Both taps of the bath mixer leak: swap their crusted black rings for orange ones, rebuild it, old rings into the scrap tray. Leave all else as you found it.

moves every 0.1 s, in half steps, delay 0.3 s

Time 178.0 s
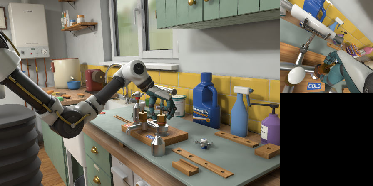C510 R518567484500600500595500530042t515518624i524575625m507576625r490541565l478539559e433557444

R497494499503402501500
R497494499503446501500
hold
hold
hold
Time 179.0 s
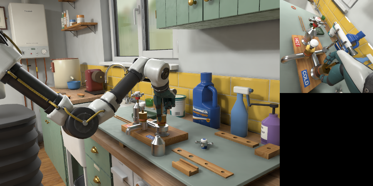C510 R518567484500600501530499595042t515519624i524575625m507576625r490540566l479539559e450552427

Rt500504500i500501500m499502499
Rt500506499i500497500m499496499
R496498499t501514496i499492498m499491497r500500497l500500498
Rt502521494i498488497m500486496
Ri498488497r500500497l501500497
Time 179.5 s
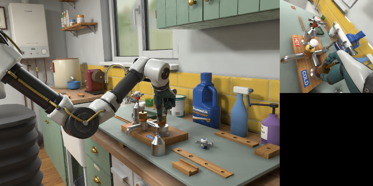C510 R518567484500600501530500595032t515523625i524569625m506571625r490540566l479539559e450552427

R496498501500528500500t502521494i499488497m500488496r500500497
R496498501500574500500i499488497r500500497l501501498
R496498499500610500500r500500497l500500498
R496498501500622500500r500500497l500500498
R496498501498624501500
R496498501497626499500t504521494r500501497l500501498
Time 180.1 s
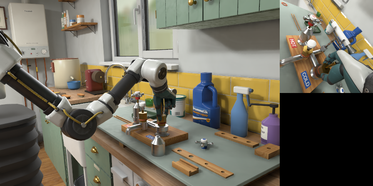C510 R518567484500600501548500588027t514525624i524567625m506568625r490540562l479539556e447555429

R496498501497626499500
R496496501497628499500
R496496501498628501500r499501499l500501499
R498496501497626499500
R498496501499624498500
